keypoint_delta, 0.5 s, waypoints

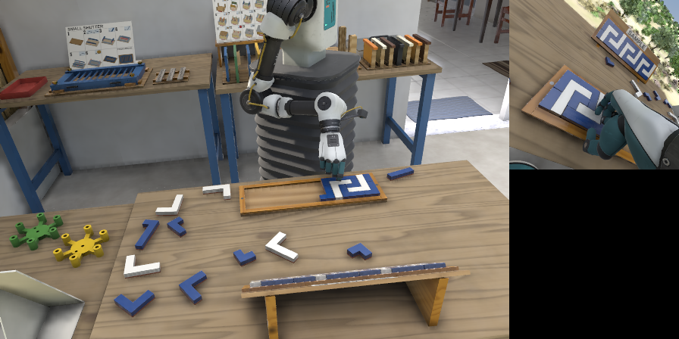R 202 682 1047, -1 100 2, -1 2 -100, 16, tips 18 25 106, 17 69 108, 6 43 74, -10 39 64, -21 38 58. Base. Camera 1536, -4 52 85, 100 8 0

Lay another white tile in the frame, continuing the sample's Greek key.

R500487500500500505500500496t500500500i500500500m500501499r500501502l500501502 B500500500
